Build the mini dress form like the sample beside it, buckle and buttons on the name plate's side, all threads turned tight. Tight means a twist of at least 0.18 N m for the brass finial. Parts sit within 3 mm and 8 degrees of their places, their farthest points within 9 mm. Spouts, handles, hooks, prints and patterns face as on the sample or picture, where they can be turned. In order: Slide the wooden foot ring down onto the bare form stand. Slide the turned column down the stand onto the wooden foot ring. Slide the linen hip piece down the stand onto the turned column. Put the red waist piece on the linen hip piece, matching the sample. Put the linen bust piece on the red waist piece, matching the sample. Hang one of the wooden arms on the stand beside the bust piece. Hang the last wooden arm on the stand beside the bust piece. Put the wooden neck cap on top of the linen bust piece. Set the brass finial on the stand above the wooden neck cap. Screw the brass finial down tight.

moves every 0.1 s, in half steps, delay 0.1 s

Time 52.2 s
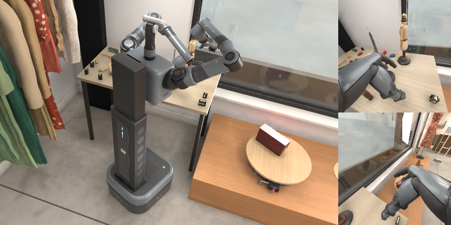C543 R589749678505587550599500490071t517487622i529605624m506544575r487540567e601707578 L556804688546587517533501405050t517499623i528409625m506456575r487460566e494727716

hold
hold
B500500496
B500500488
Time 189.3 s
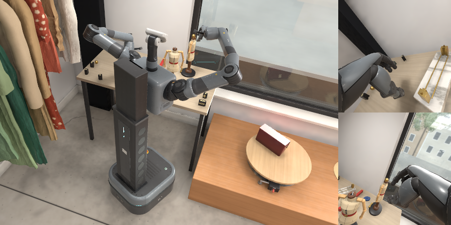C543 R571742699475587542522462590017t516523623i526570625m506544575r487540567e603724573 L443825761500596528537526411063t517493624i527414625m506413625r487460567e401735674

L412554522494498500500e503498509
L410550523494500500500e505500513
L406546522492502501500e506500515
L404538523492504501500e507498519
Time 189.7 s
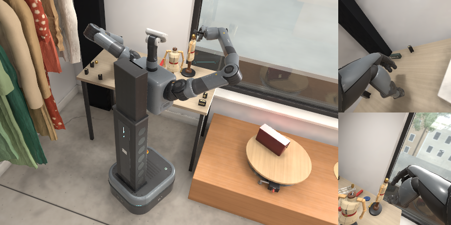C543 R571742699475587542522462590017t516523623i526570625m506544575r487540567e603724573 L423837765500597523538521410063t517493624i527414625m506413625r487460567e401735676

L401532522490504502500e508498522
L403518519490504502500e517490528
L406508518490504502500
L430500513492504501500
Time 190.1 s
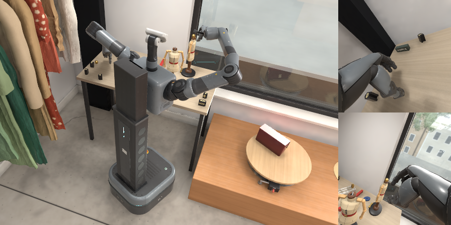C543 R571742699475587542522462590017t516523623i526570625m506544575r487540567e603724573 L401842769499599515535514407063t517493624i527414625m506413625r487460567e404734681

L459498509
L472496506498502501500
L474494503
L473500502498500501500
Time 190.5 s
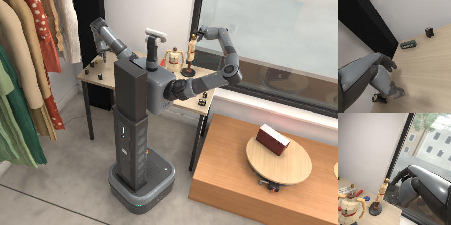C543 R571742699475587542522462590017t516523623i526570625m506544575r487540567e603724573 L392842771499599512532511406063t517493624i527414625m506413625r487460567e410730688

L475500503496500500500
L475500503496502500500
L475502501496502500500
L473500502496502501500
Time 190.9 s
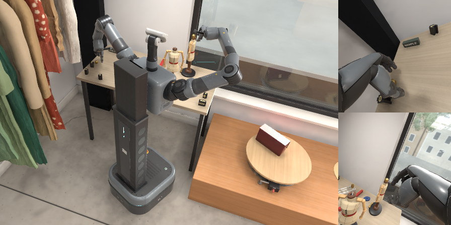C543 R572742699475587542522462590017t516523623i526570625m506544575r487540567e603724573 L387841772499600509531509405063t517493624i527414625m506413625r487460567e418728696

L459506505494504502500
L445516508492506501500
L453524507494504500500
L474524503
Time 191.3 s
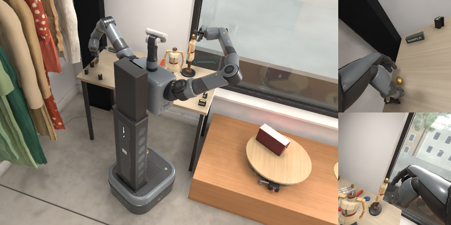C543 R572742699475587542522462590017t516523623i526570625m506544575r487540567e603724573 L378844773499600504527504404063t517493624i527414625m506413625r487460567e421732702

L490516502
hold
hold
hold
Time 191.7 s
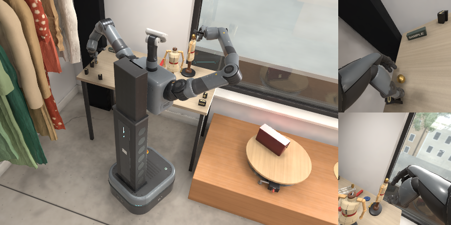C543 R571742699475587542522462590017t516523623i526570625m506544575r487540567e603724573 L376847773499600504527504404063t517493624i527414625m506413625r487460567e418736703

L505506507499502503500i500501500m500502500
L509512512498504505500t500497500i500504500m500505500
L505518509i500504500m500505500
L504520505t500497500i500504500m500505500
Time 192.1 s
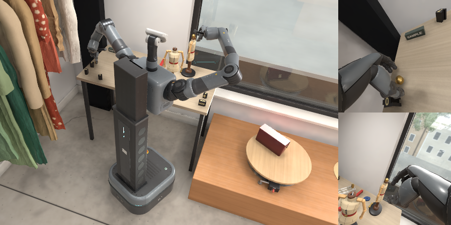C543 R571742699475587542522462590017t516523623i526570625m506544575r487540567e603724573 L377848775497600503525503403058t517491624i527416625m506417625r487460567e419737704

L501522502t500497500i500505500m500505500
L498520501t500497500i500505500m500505500
L498510501t500496500i500505500m500505500
Lt500496500i500505500m500505500
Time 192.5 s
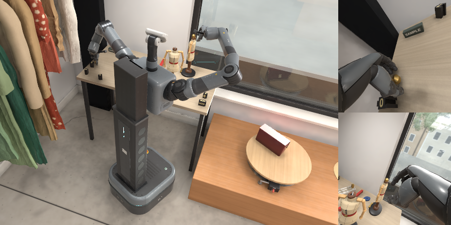C543 R571742699475587542522462590017t516523623i526570625m506544575r487540567e603724573 L377853775497600502525503403049t517488624i526422625m506423625r487460567e417741704

Lt500496500i499506500m500505500
Lt500496500i499506500m500505500
Lt500495500i499506500m500505500
Lt500495500i499506500m500505500
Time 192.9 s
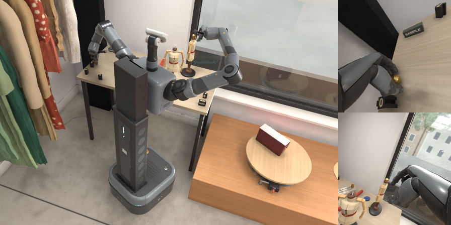C543 R572742699475587542522462590017t516523623i526570625m506544575r487540567e603724573 L377853775496600503525503403037t517483624i526429625m506429625r487460567e416741704

Lt500495500i499506500m500505500
Lt500494500i499506500m500505500
Lt500494500i499506500m500505500
Lt500494500i499506500m500505500
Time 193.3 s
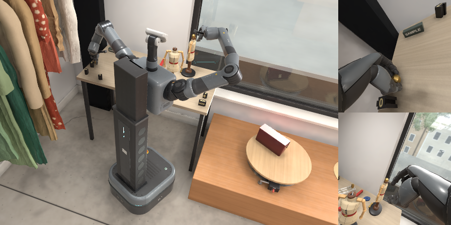C543 R571742699475587542522462590017t516523623i526570625m506544575r487540567e603724573 L377853775497600503525503403024t517477624i525437625m506436625r487460567e416741704

Lt500499500i500502500m500505500
Lt500495499i500503499m500501499r500500499
Lt501489497i500505498m500502498r500500498
Lt501485496i499507497m500504497r500500497
Lt501487497m500505498r500500497
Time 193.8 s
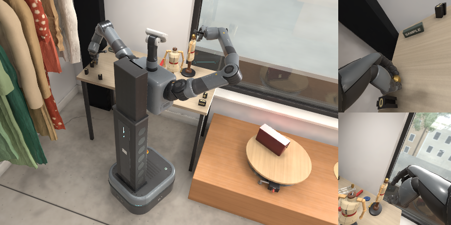C543 R571742699475587542522462590017t516523623i526570625m506544575r487540567e603724573 L377853775497600503525503403020t517475624i525439625m506438625r487460566e416741704

Lt501487497i499508498m500506498r500500497
Lr500500497
Lr500500497
hold
